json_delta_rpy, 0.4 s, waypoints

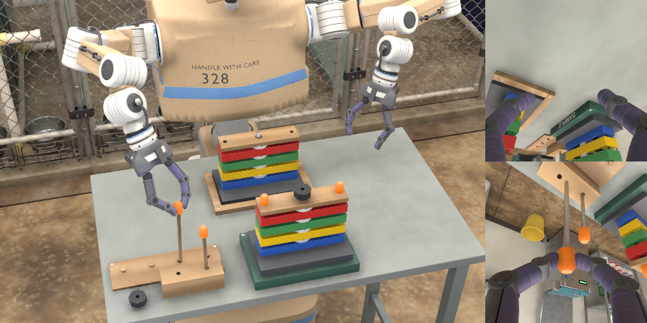R 606 -244 1102, 45 32 -83, -58 81 0, 12, tips 0 -14 145, 0 15 146. L 346 275 995, 23 -33 -91, 82 58 0, 70, tips 0 44 146, 0 -43 147. Base. Camera 1748 -357 2168, -75 17 -64, 22 97 -1

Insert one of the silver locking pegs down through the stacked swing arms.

{"right": {"position": {"x": -130.7, "y": 71.1, "z": 61.1}, "rotation": {"roll": 0.8, "pitch": -0.7, "yaw": 25.7}, "grip": 0.00, "thumb": {"thumb_x": 0.0, "thumb_y": 26.3, "thumb_z": -14.5}, "index": {"index_x": 0.0, "index_y": -39.0, "index_z": -25.0}}, "left": {"position": {"x": -0.5, "y": -0.2, "z": 0.2}, "thumb": {"thumb_x": 0.0, "thumb_y": -0.5, "thumb_z": 0.6}, "index": {"index_x": 0.0, "index_y": 0.2, "index_z": 0.5}}, "base": {"forward": 0.3, "left": 0.2, "turn_left": 0.0}}
